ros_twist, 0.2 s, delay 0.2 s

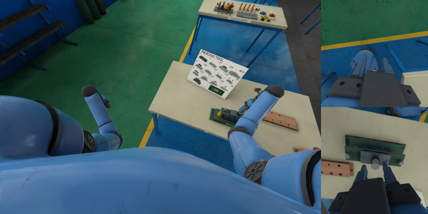R 525 -530 188, 0 -1 -100, -12 99 -1, 46. L 393 478 144, 0 0 -100, 85 -52 0, 44. Base. Camera 94 10 875, 46 8 -88, 16 -99 0

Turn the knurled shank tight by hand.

right_twist: {linear: {x: -0.187, y: -0.178, z: 0.015}, angular: {x: 0.00, y: -0.01, z: -0.52}}
right_gripper: {position: 0.080}
left_twist: {linear: {x: 0.000, y: 0.000, z: 0.000}, angular: {x: 0.00, y: 0.00, z: 0.00}}
left_gripper: {position: 0.044}
cmd_vel: {linear: {x: 0.000, y: 0.000}, angular: {z: 0.00}}
